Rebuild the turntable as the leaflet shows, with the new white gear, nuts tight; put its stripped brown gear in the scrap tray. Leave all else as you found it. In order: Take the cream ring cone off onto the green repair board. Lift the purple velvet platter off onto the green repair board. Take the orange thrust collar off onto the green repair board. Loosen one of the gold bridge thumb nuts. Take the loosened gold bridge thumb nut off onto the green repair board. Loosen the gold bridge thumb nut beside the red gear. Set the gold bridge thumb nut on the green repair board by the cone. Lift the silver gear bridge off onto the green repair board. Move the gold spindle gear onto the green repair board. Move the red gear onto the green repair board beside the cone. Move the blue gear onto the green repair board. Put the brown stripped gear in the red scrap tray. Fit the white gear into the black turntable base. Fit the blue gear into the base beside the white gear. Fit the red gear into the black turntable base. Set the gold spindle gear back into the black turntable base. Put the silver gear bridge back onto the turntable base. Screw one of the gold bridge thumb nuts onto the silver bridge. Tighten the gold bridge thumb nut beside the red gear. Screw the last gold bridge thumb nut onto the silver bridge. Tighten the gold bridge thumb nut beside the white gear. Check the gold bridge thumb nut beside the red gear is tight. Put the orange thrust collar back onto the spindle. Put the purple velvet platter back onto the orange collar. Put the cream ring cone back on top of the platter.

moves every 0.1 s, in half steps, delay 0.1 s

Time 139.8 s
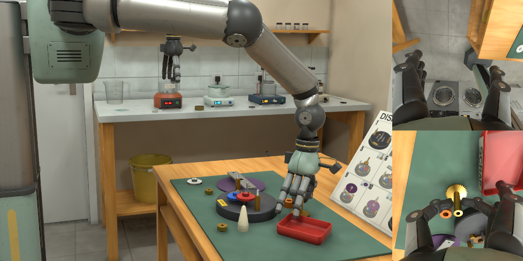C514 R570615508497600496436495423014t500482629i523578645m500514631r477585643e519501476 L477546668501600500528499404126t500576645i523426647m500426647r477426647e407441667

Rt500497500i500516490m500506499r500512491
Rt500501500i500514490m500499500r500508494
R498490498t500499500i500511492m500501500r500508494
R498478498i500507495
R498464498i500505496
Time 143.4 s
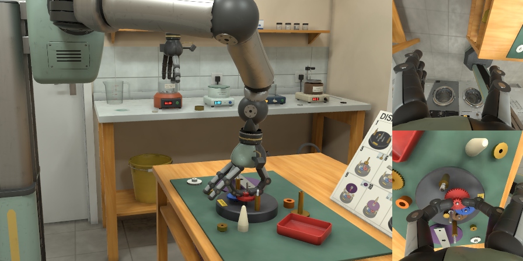C514 R532610509495600499404495474014t500483629i523603629m500514631r477602629e514499451 L477546668501600500528499404126t500576645i523426647m500426647r477426647e407441667

Rt500501499m500497498
Rt500507497i500495504m500490494r500497503
Rt500512494i500494505m500484489r500494505
Rt500513493i500494505m500482488r500494505
Rt500509496i500494505m500485492r500494505
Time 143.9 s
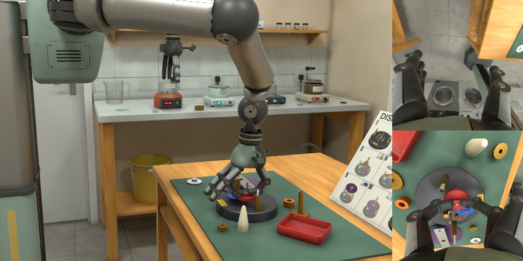C514 R532611508495600499404495474010t500484628i523598633m500512629r477599632e514499451 L477546668501600500528499404126t500576645i523426647m500426647r477426647e407441667

Rt500507497i500494505m500488494r500494505
Rt500506498i500493505m500490496r500493505
R498498498t500508496i500493504m500487493r500493505
R498490498t500506497i500493504m500489494r500493504
R498478498i500493504m500490495r500493504
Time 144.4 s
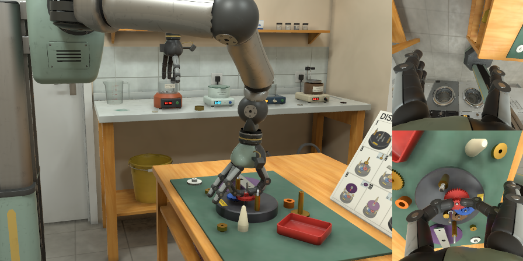C514 R532610508495600499404495474010t500484628i523588640m500512630r477590639e514499451 L477546668501600500528500404126t500576645i523426647m500426647r477426647e407441667

R498468500t500505498i500493504m500491495
R498464498i500493503r500495503
R497460488r500496502
R495458476i500496501
R493462454
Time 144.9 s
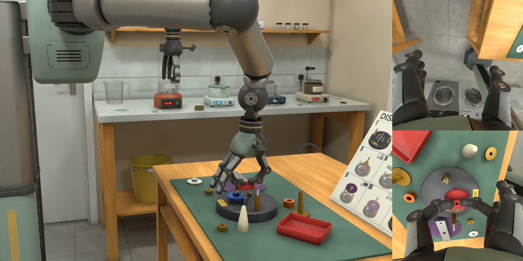C514 R532601507495600499404495474010t500484628i523579644m500512630r477581644e513495448 L477546668501600500528499404126t500576645i523426647m500426647r477426647e407441667

R489470433i500499501r500498501
R485484417e465484435
R483500413500498500500
R485516415
R485530419
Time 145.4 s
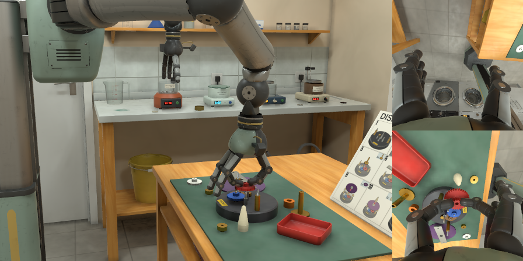C514 R529597488496600499404495473010t500484628i523578645m500512630r477579645e504491432 L476546668501600500528499404126t500576645i523426647m500426647r477426647e408441667

R486546425
R487556435
R489564453
R493564469500498500500
R496556484t500506497m500490494
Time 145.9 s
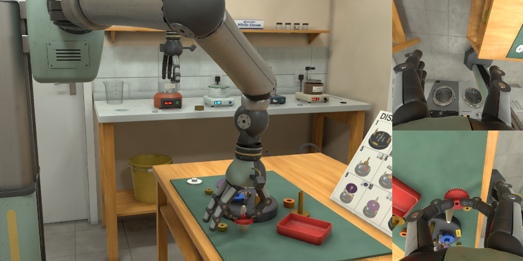C514 R526612471495600498404495473010t500484628i523578645m500512630r477579645e496496422 L477546667501600500528500404126t500576645i523426647m500426647r477426647e408441667

R497544494t500507496m500488493e509512511
R496536498t500506497m500489494r500499500
R498526500t500505498m500492496
Rt500502499m500497498r500501500
Rt500499500m500501500r500501500
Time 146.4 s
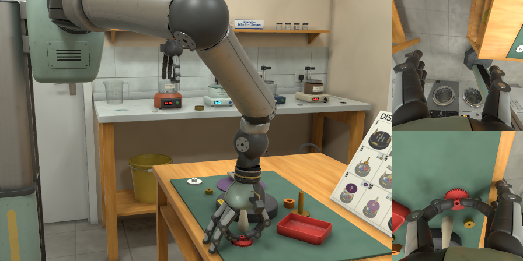C514 R526622469495600498404495472010t500485628i523578645m500512630r477578645e498501425 L477546668501600500528500404126t500576645i523426647m500426647r477426647e408441667

hold
Rt500498501
R498498498t500498500m500501499
Rt500496500m500503499
Rt500492501i500508496m500508499r500507496
Rt500491501i500514492m500507500r500513493
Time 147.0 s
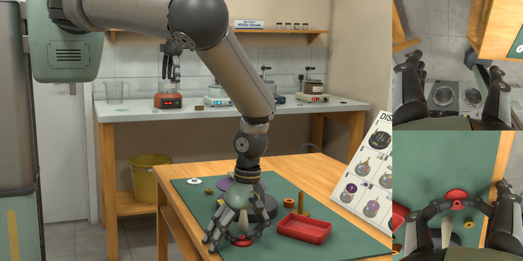C514 R526622469495600498404495472014t500482628i523578645m500514630r477579645e497501425 L477546668501600500528500404126t500576645i523426647m500426647r477426647e408441667

Rt500492502i500514492m500505501r500514492
Rt500494502i500513491r500511492
R498492500i500512492r500506495
R498478500i500510493r500506495
R498458504502498500500t500501500r500508494
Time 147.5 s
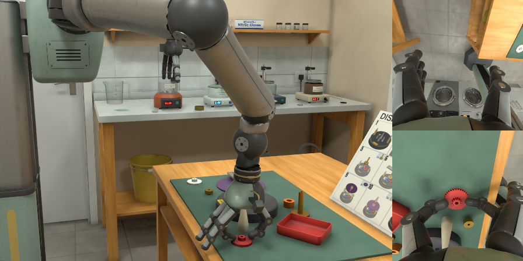C514 R526622469495600498404495472029t500474629i523594636m500521631r477594637e497500424 L477546668501600500528500404126t500576645i523426647m500426647r477426647e408441667

R500438514500494500500t500504500
R500430534500484500500i500501499
R501428560500472500500i500502498
R501436582500460500500r500501499e541472546
R502448596500454500500e555472566
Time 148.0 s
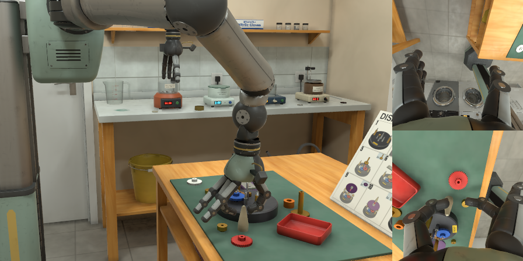C514 R526606477496600499408496461027t500476629i523601631m500521631r477602630e498495424 L476546667501600500528500404126t500576645i523426647m500426647r477426647e408441667

R501462600500452500500i500503497
R501472600500452500500
R500486595500454502500t500501499
R499498583500460502500
R499508563500470500500
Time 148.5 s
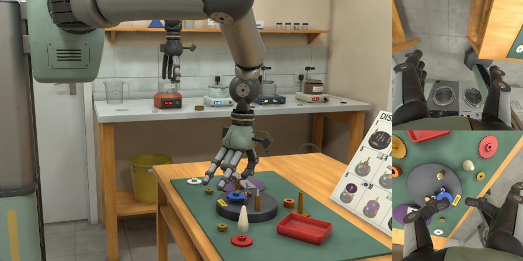C514 R527597504497600497434495425027t500477629i523601631m500521631r477603629e511490444 L477546668501600500528500404126t500576645i523426647m500426647r477426647e408441667

R498518540502480500500
R498522522502488500500
R499522506
R498514498
R500506496
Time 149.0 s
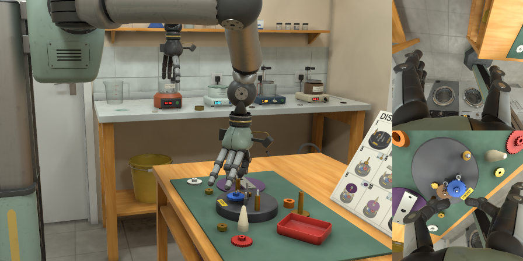C514 R527601514497600496448495415026t500477629i523601631m500521631r477603629e515493455 L477547668501600500528499404126t500576645i523426647m500426647r477426647e408441667

hold
hold
hold
hold
R498512498
R498526498
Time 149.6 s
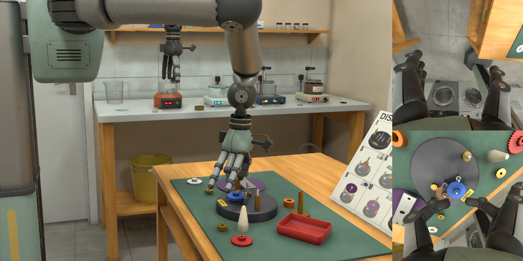C514 R527602514497600496448495415026t500477629i523601631m500521631r477603629e515493455 L477546668501600500528499404126t500576645i523426647m500426647r477426647e408441667

R498536498
R498538498e504518516
R498532498
R498522498500500498500t500501500i500502498m500498500
R498510498500502498500t500505500m500495500
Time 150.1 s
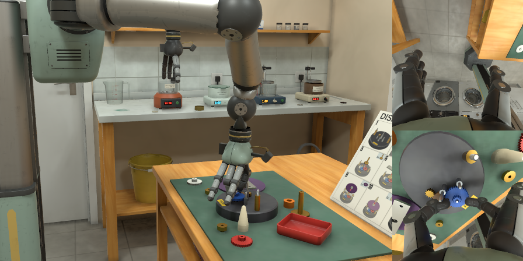C514 R527611514497600496448495415026t500477629i523601631m500521631r477603629e516498457 L477546668501600500528500404126t500576645i523426647m500426647r477426647e408441667

hold
Rm500495500
Rt500503500m500495500
Rm500495500
Rt500503500m500495500
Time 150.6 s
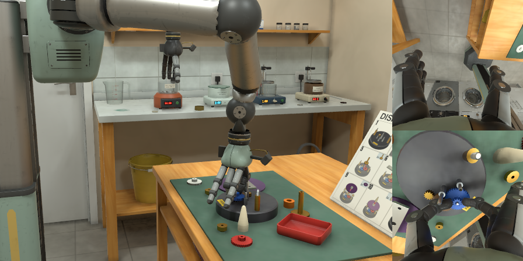C514 R527612514498600496447496415015t500482629i523600632m500515630r477603629e516498458 L476546668501600500528499404126t500576645i523426647m500426647r477426647e408441667

Rt500500501m500501500
Rt500503498i500502499m500493496r500498502
Rt500508495i500499501m500485491r500494505
Rt500512493i500495504m500480487
Ri500494505r500494505
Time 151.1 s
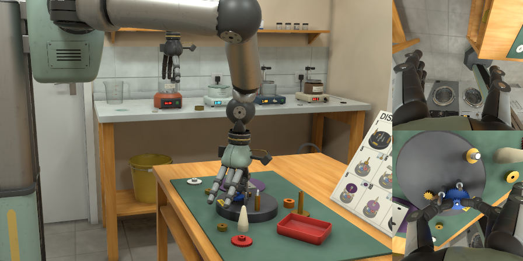C514 R527613514498600496447496415010t500484628i523600631m500512629r477601631e516498457 L477547668501600500528499404126t500576645i523426647m500426647r477426647e408441667

Rt500509496i500494505m500485492r500494505
Rt500506498i500494505m500489495r500494505
Rt500505498i500494504m500491496r500493505
R500498498
R500488498i500496502m500490495
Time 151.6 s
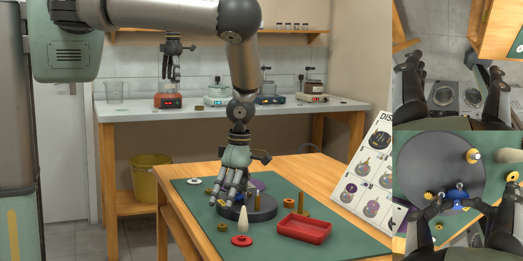C514 R527613514498600496447496415010t500484628i523591639m500512630r477592638e516498457 L477546668501600500528499404126t500576645i523426647m500426647r477426647e408441667

R500478498i500496503r500498501
R498470498i500495503r500498501
R496466500500502500500r500497502
R490464505500506500500i500500499r500496502
R481468512500510500500i500499500
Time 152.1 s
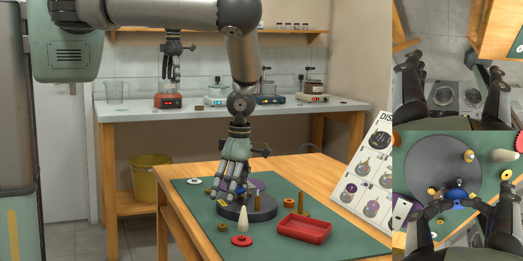C514 R526607514498600496447496416010t500484628i523584643m500511630r477587641e516495456 L477546668501600500528499404126t500576645i523426647m500426647r477426647e408441667

R462482524500518500500i500498501r500499501
R444502536500528500500i500495502r500498501
R433522546500534500500m500489494r500499501
R431536548500536500500t500507496i500497501m500487493r500501499
R436548541500532500500t500508496i500498501m500485492r500501499
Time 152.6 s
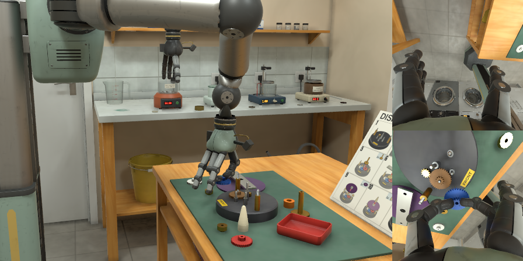C514 R515605522497600497430496428010t500484628i523580644m500511630r477583643e517497460 L477546668501600500528500404126t500576645i523426647m500426647r477426647e408441667

R447554534500526500500t500510495m500484490r500502499e503544544
R464550522500518500500t500511494m500482488r500499500
R479546510500510500500t500509495i500499501m500485490
R490538501502504500500r500500499
R496528498t500507496i500499500m500488493r500501500
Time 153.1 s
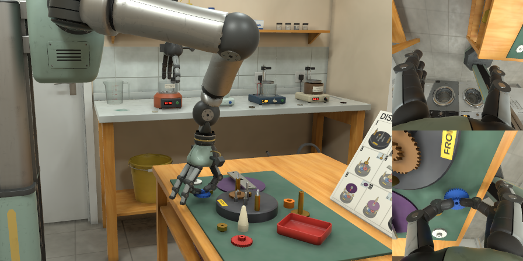C514 R503619531496600497417495445009t500484628i523578645m500511630r477583643e517509471 L477547668501600500528499404126t500576645i523426647m500426647r477426647e408441667

Rt500502499i500500499m500496498
R498500498500500500500t500499500i500501499m500500501
Rm500501500
Rt500499500
Rt500499500m500501499
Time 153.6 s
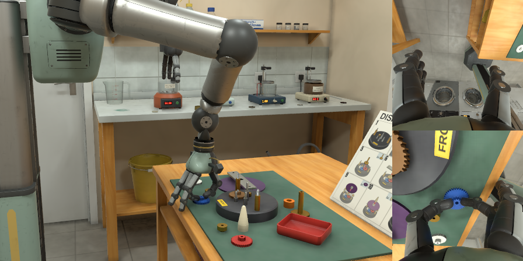C514 R503622531496600497416495445012t500483628i523578645m500513631r477584643e517511471 L477546668501600500528499404126t500576645i523426647m500426647r477426647e408441667

Rt500497500m500502499
Rt500493500i500508496m500508499r500505496
Rt500493500i500513493r500510493
Rt500496500i500514492m500506500
Rt500499501i500513491r500511492
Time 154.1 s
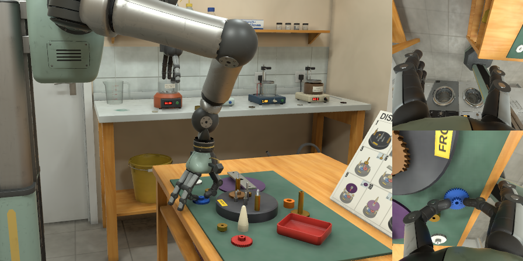C514 R503622531496600497416495445023t500478628i523585642m500519630r477588640e517511471 L477547668501600500528499404126t500576645i523426647m500426647r477426647e408441667

R500488498i500511492r500510492
R500474498i500509493
R506454495500502500500r500505496
R513436493500506500500i500503497
R529428487500512500500r500501499
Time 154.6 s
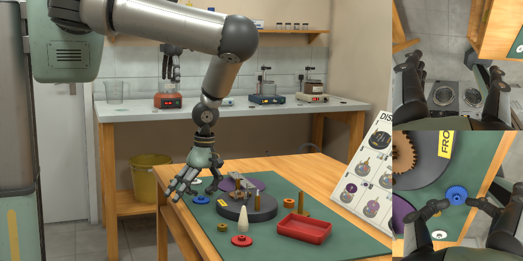C514 R504617531496600497416495446027t500477629i523601631m500521630r477601630e517508470 L477547668501600500528499404126t500576645i523426647m500426647r477426647e408441667

R548428481500518500500
R566438475500522500500e499454468
R574452474500524500500r500503497e497460470
R568472475500524500500
R558490478500522500500
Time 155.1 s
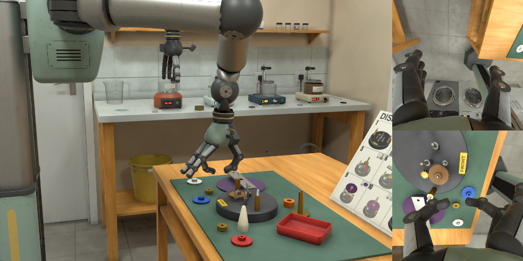C514 R518600526496600498408496461027t500477629i523602629m500521630r477600632e517496461 L476547668501600500528499404126t500576645i523426647m500426647r477426647e408441667

R542510483500516500500
R525524489500510500500
R509526493r500503497
R504520496
R500512498
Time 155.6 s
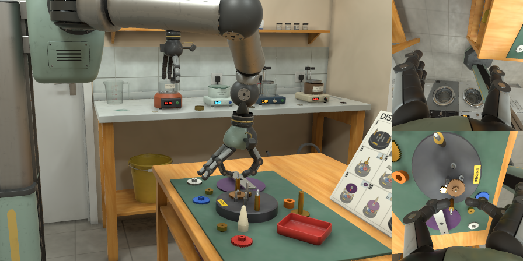C514 R528602522495600499404495473027t500477629i523602629m500521630r477601631e517497459 L477546668501600500528499404126t500576645i523426647m500426647r477426647e407441667

hold
hold
hold
hold
R498512498
R496526498
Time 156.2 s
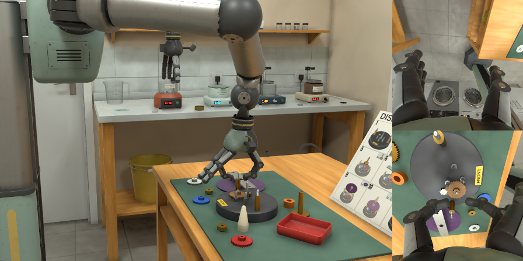C514 R528604522495600499404495473027t500477629i523602629m500521630r477601631e516498459 L477546668501600500528499404126t500576645i523426647m500426647r477426647e407441667

R496538496
R498540498
R498532498
R498522498t500502500m500499501r500502498
R498510498500502498500t500505500m500496501
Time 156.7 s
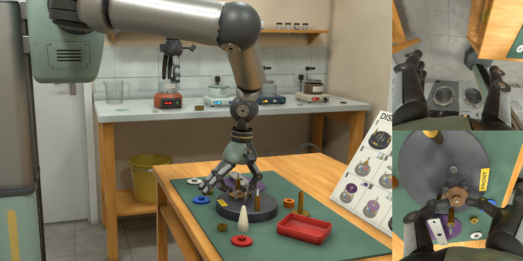C514 R528613522495600499404495473027t500477629i523602629m500521630r477600631e516504461 L477547668501600500528499404126t500576645i523426647m500426647r477426647e407441667

R498504498m500495500
R498502498500502500500m500495500
Rt500502501m500495500
Rt500502501m500495500
Rt500503500m500495500
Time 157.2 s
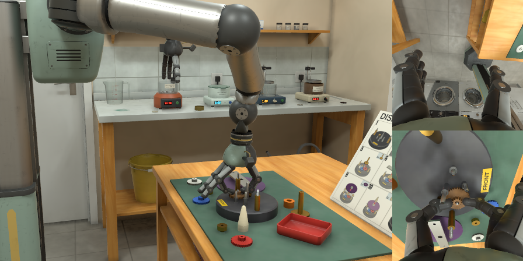C514 R528614522496600499403496475016t500482629i523602629m500516631r477600632e516504462 L476547668501600500528499404126t500576645i523426647m500426647r477426647e408441667

Rt500503500m500495500
Rt500501499m500496498
Rt500506496i500498502m500488492r500500499
Rt500510493i500496504m500481487r500497503
Rt500512493i500494505m500481487r500494504
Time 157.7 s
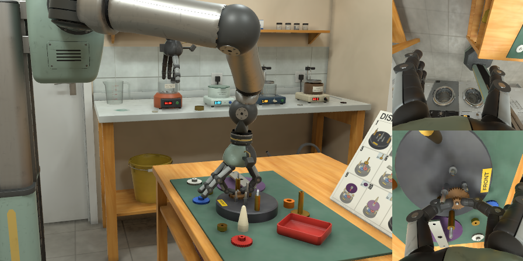C514 R528614522496600499403496475011t500484628i523602629m500512630r477599632e516505462 L476547668501600500528499404126t500576645i523426647m500426647r477426647e408441667

Rt500512493i500494505m500480487r500494504
Rt500512494i500494505r500494504
Ri500493505r500493504
R498498498i500493504r500493504
R498490498i500493504r500493504
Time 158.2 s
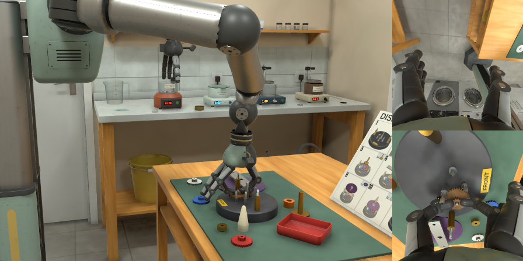C514 R528615522496600499403496475010t500484628i523594636m500512630r477590639e516505462 L477546668501600500528499404126t500576645i523426647m500426647r477426647e407441667

R498478498i500493504r500493504
R498468498i500493504r500493504
R500462496
R503450494i500494503e501466490
R507438489500502500500i500495503
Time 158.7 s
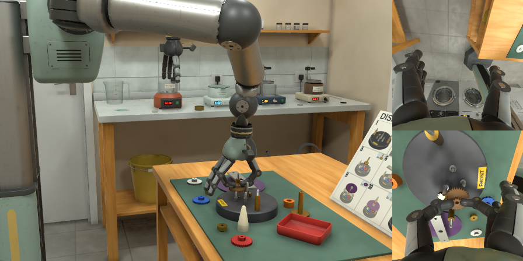C514 R528609522496600499403496474009t500485628i523583642m500512630r477580645e516501460 L477546668501600500528499404126t500576645i523426647m500426647r477426647e407441667

R517436474500506502500
R530438461500510502500
R540452445500512500500
R549468434500514500500e488468467 Le508500499
R555486430500516500500e487470477
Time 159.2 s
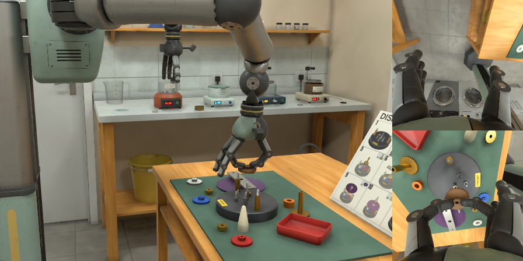C514 R535593514496600499402496481009t500485628i523578645m500512630r477579645e514492451 L477547668501600500528499404126t500576645i523426647m500426647r477426647e407441667

R559498427500518500500e489484475
R557512427500516500500
R555520428498516500500
R553530432498516498500
R549538436500514498500
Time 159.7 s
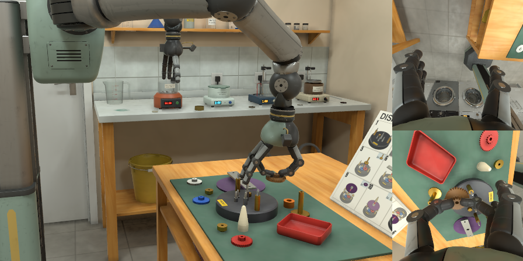C514 R549593497495600500400495495009t500485628i523578645m500512630r477579645e511489444 L477547668501600500528499404126t500576645i523426647m500426647r477426647e407441667

R544546441500514498500
R535550454500512500500
R521550470
R510542485500502498500
R503528494500502498500
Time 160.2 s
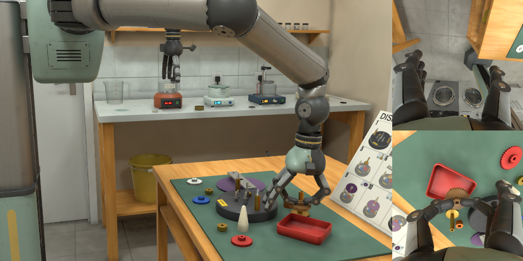C514 R562606481495600500400495507009t500485628i523578645m500512630r477579645e512496446 L477546668501600500528500404126t500576645i523426647m500426647r477426647e407441667

R500514498
R496506500
hold
hold
hold
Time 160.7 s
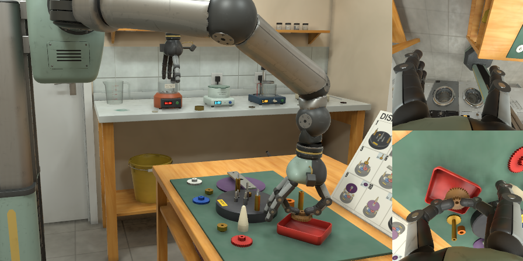C514 R562611481495600500400495508009t500485628i523578645m500512630r477579645e512499447 L477546668501600500528500404126t500576645i523426647m500426647r477426647e407441667

hold
R502504498500492500500
R504512498500484500500
R502516500500488500500
R498518500
R498526498
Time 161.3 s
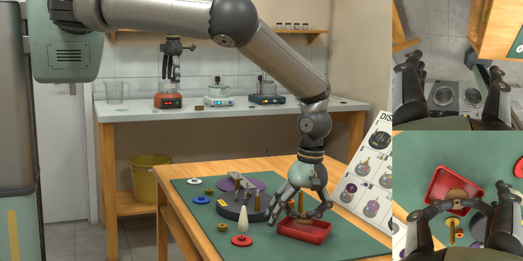C514 R563614481495600500400495500009t500485628i523578645m500512630r477579645e513500449 L477546668501600500528500404126t500576645i523426647m500426647r477426647e407441667

R498534498
R498532500
R496524500t500509495m500484490
Rt500503498m500494497
R498498498t500499500m500499500
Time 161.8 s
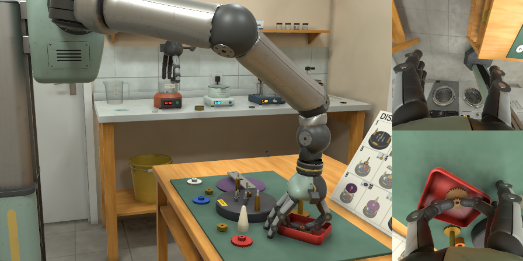C514 R563621481495600500400495500010t500485628i523578645m500512630r477579645e513505452 L477546668501600500528500404126t500576645i523426647m500426647r477426647e407441667

Rm500501500
Rt500499500
Rt500499500m500501499
Rt500496500m500502499
Rt500495500m500503499
Rm500503500
R498498498m500501500
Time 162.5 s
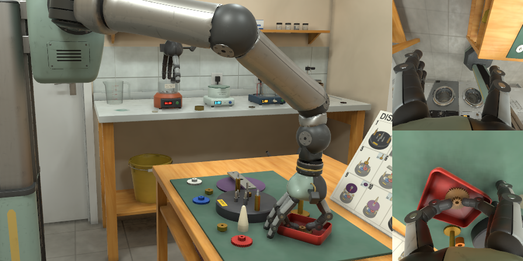C514 R563621481495600500400495501017t500481628i523578645m500515630r477579645e513505452 L477546668501600500528500404126t500576645i523426647m500426647r477426647e407441667

R498488498t500494501i500509495m500505501r500508496
R498474498t500496501i500514492r500515491
R498460500t500499501i500516491r500517489
R496450502i500514490r500515489
R493440507500498500500i500511492r500510492
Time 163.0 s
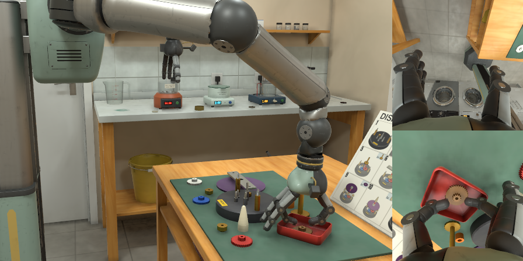C514 R563616481495600500400495500027t500476628i523591639m500520631r477591638e513502449 L477546668501600500528500404126t500576645i523426647m500426647r477426647e407441667

R486432516i500507494r500507495
R472430535500496500500i500505496
R460436555500494500500
R449446568500494500500
R442458577500494500500
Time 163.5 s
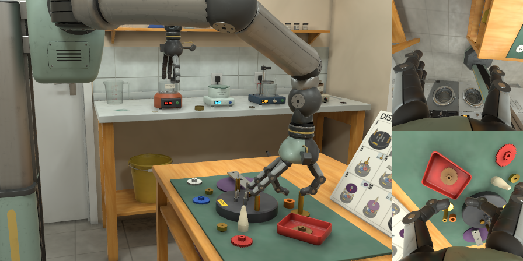C514 R558599488496600500400496497026t500477629i523602629m500521631r477602629e511493445 L477546668501600500528500404126t500576645i523426647m500426647r477426647e407441667

R438468581500492502500e513486527
R436478581500492502500e518488532
R435484586500492500500e519492542
R437488583500492500500
R437492583500492502500
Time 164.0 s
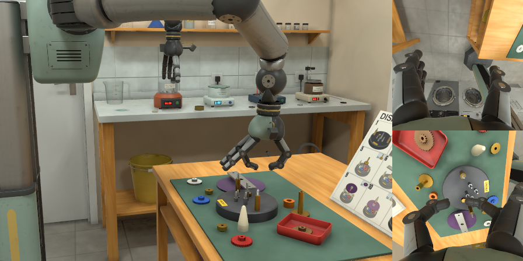C514 R541591510496600499401496491026t500477629i523603629m500521631r477602629e514489451 L477546668501600500528500404126t500576645i523426647m500426647r477426647e408441667

R435498584502492502500e519496564 Le506500499
R435502586502492500500e518488572
R435504586500492500500e517496581
R437508583500494500500e515510579
R438512581500494500500e507516584
